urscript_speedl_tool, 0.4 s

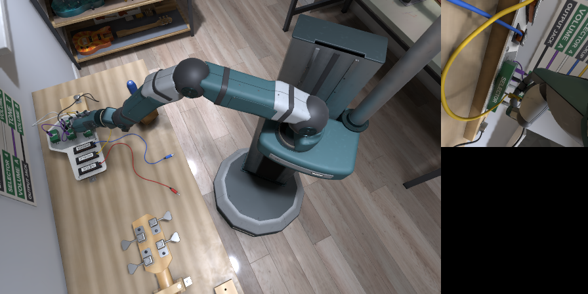R -522 839 520, -65 36 67, -73 -6 -68, 0, tips 17 37 105, 19 55 108, 6 45 62. Base. Camera 1712, 3 90 43, 100 -3 0

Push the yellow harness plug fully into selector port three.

speedl(in_tool([0.007, -0.002, 0.000, 0.00, 0.00, 0.00]), a=5)
rq_move(255)
set_thumb([0.000, 0.000, 0.000])
set_index([0.000, 0.000, 0.000])
set_middle([0.000, 0.000, 0.000])
set_base([0.000, 0.000, 0.000])
